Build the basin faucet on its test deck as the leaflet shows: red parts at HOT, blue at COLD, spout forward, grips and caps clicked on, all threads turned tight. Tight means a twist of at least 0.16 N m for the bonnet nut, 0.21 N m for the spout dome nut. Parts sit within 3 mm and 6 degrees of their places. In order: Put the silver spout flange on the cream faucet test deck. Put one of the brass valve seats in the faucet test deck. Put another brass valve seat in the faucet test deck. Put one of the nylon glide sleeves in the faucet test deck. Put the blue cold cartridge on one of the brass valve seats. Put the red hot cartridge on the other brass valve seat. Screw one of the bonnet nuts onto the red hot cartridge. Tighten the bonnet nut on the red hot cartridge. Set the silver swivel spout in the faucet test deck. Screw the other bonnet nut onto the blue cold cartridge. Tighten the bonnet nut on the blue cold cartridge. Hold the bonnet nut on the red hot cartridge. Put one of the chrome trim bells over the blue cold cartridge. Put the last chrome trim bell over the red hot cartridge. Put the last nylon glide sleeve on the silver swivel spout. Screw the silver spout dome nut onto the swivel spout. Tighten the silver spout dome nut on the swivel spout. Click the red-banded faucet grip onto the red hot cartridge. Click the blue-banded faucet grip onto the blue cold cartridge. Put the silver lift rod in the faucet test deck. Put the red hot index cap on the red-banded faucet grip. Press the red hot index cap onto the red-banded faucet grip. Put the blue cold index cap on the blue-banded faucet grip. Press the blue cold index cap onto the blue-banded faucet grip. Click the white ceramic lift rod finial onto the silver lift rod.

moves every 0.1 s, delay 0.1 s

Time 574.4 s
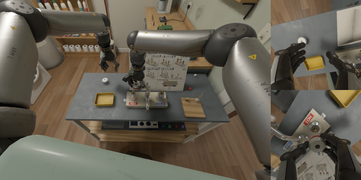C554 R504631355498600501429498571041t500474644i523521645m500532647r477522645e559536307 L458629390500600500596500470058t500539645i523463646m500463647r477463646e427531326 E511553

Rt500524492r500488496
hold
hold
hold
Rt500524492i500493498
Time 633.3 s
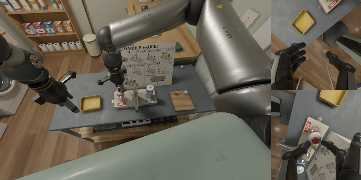C558 R479627334499600503440496580027t500477644i523601631m500522647r477601631e548529335 L434604294500600500580500440057t500538645i523463647m500463647r477464646e378507253 E483557

Rt500505500m500495500
Rt500506500m500495500
Rt500506500m500495500
Rt500506500m500495500
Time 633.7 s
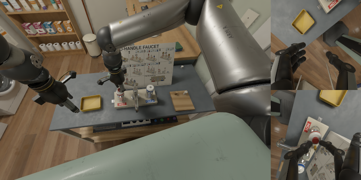C558 R479627334499600503440496580017t500482645i523601631m500516647r477603629e548529335 L434604294500600500580500440057t500538645i523463647m500463647r477464646e378507253 E483557

Rt500506500m500494500
Rt500506500m500494500
Rt500506500m500494500
Rt500506500m500494500
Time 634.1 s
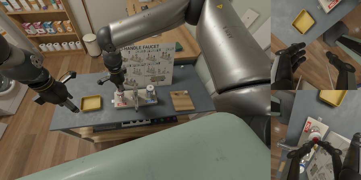C558 R479627334499600503440496580004t500488645i523601631m500510647r477603629e548529335 L434604294500600500580500440057t500538645i523463647m500463647r477464646e378507253 E483557

Rt500503499m500496499
Rt500506497i500499500m500491496r500496504
Rt500505498i500496503m500493497r500494505
Rr500494505
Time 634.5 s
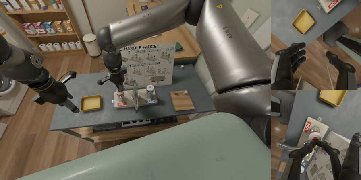C558 R479627334499600503440496580000t500492645i523599632m500506647r477601630e548529335 L434604294500600500580500440057t500538645i523463647m500463647r477464646e378507253 E483557

Ri500499501
R501501499r500495503
R501502499t500503498r500495503
R501503499m500494497r500495503
